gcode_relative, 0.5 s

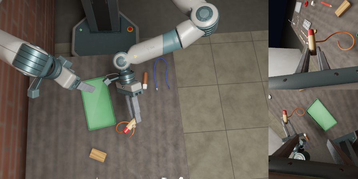R 651 14 1188, -8 29 -95, -64 -75 -17, 98. L 763 213 1000, 82 19 -54, -37 -53 -76, 24. Camera 913 190 2003, -27 2 -96, 2 100 1

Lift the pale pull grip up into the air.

T1 G91 G1 X16.5 Y17.8 Z18.0 A4.1 B3.4 C-11.6 S92.0
T2 G91 G1 X-8.2 Y-6.5 Z49.5 A15.2 B-4.7 C-13.8 S20.1
